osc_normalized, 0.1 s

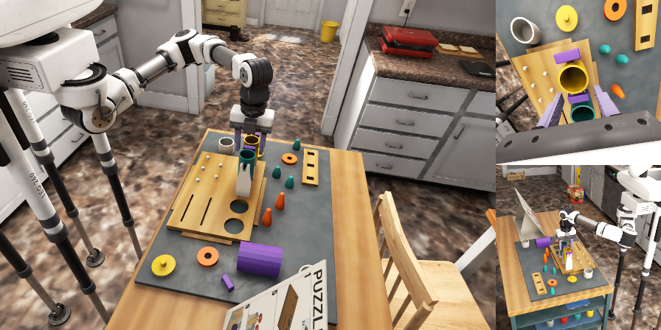R 671 52 152, 0 0 -100, 100 0 0, 56. Base. Camera 748 -619 672, -9 75 -66, 98 17 7

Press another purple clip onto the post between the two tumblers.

[0.000, 0.000, 0.000, 0.000, 0.000, 0.000, -0.26, 0.000, 0.000, 0.000]
